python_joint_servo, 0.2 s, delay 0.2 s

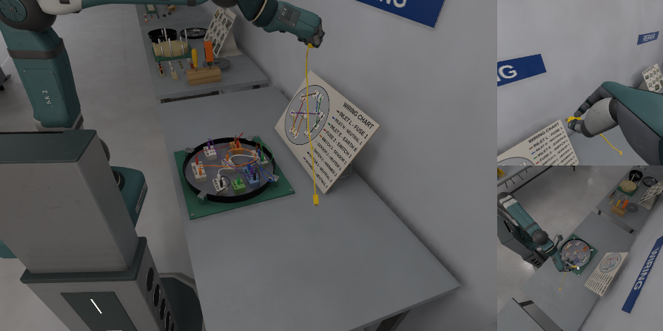R joints 82 -4 97 29 61, 175 -557 542, 59 -45 -67, -60 -80 1, 1, tips 17 35 125, 16 58 126, 7 44 64. Torso joints 625. Base. Camera -529 -393 766, 76 -2 -65, -3 -100 0
arm.servo_j([1.434, -0.067, 1.691, 0.499, 1.067])
arm.gripper.move(0.001)
arm.move_thumb(0.017, 0.035, 0.125)
arm.move_index(0.016, 0.058, 0.126)
arm.move_middle(0.007, 0.044, 0.064)
torso.move(0.625)
base.move(0.000, 0.000, 0.000)

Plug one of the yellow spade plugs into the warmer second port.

arm.servo_j([1.433, -0.070, 1.694, 0.499, 1.068])
arm.gripper.move(0.000)
arm.move_thumb(0.016, 0.042, 0.123)
arm.move_index(0.017, 0.050, 0.123)
base.move(-0.054, 0.000, 0.008)
